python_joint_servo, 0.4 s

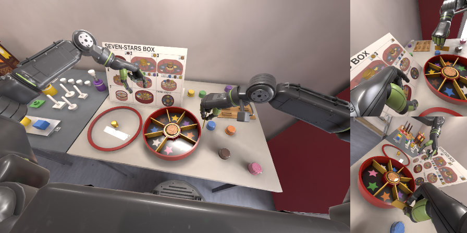R joints 79 53 -79 121 87 -55 -3, 406 -87 101, 2 5 -100, 35 93 6, 0, tips 15 38 124, 17 52 126, 6 45 64, -10 42 57, -22 41 52. L joints 83 57 -73 87 117 -72 -18, 495 224 159, -26 -23 -94, -63 78 -1, 33, tips 15 -14 124, 15 -80 125, 6 -43 74, -10 -40 66, -22 -39 60. Torso joints 364. Base. Camera 96 9 504, 59 7 -80, 11 -99 0
right.servo_j([1.372, 0.926, -1.374, 2.107, 1.518, -0.960, -0.053])
right.gripper.move(0.000)
right.move_thumb(0.015, 0.038, 0.124)
right.move_index(0.017, 0.052, 0.126)
right.move_middle(0.006, 0.045, 0.064)
right.move_ring(-0.010, 0.042, 0.057)
right.move_little(-0.022, 0.041, 0.052)
left.servo_j([1.450, 1.003, -1.281, 1.511, 2.037, -1.252, -0.322])
left.gripper.move(0.033)
left.move_thumb(0.015, -0.014, 0.124)
left.move_index(0.015, -0.080, 0.125)
left.move_middle(0.006, -0.043, 0.074)
left.move_ring(-0.010, -0.040, 0.066)
left.move_little(-0.022, -0.039, 0.060)
torso.move(0.364)
base.move(0.000, 0.000, 0.000)

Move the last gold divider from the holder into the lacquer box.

right.servo_j([1.350, 0.744, -1.384, 2.177, 1.570, -0.980, -0.170])
right.move_thumb(0.017, 0.046, 0.122)
right.move_index(0.018, 0.044, 0.123)
right.move_ring(-0.010, 0.043, 0.056)
right.move_little(-0.021, 0.041, 0.052)
left.move_thumb(0.015, -0.013, 0.124)
left.move_middle(0.006, -0.043, 0.073)
left.move_ring(-0.010, -0.040, 0.065)
